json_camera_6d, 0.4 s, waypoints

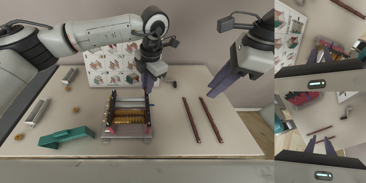R 269 -7 351, 1 60 80, 47 -71 53, 37. L 43 -13 450, 1 60 80, 53 68 -51, 24. Base. Head 0 53. Camera 494, 0 -60 -80
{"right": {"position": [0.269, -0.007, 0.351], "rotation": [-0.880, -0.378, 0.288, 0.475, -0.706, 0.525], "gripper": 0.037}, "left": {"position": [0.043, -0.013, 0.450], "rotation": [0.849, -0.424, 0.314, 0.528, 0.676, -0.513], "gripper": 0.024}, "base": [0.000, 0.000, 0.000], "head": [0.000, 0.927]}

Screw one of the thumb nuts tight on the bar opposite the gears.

{"right": {"position": [0.269, -0.007, 0.351], "rotation": [-0.880, -0.377, 0.289, 0.475, -0.706, 0.525], "gripper": 0.037}, "left": {"position": [0.042, -0.012, 0.451], "rotation": [0.931, -0.294, 0.217, 0.365, 0.742, -0.562], "gripper": 0.035}, "base": [0.000, 0.000, 0.000], "head": [-0.002, 0.926]}
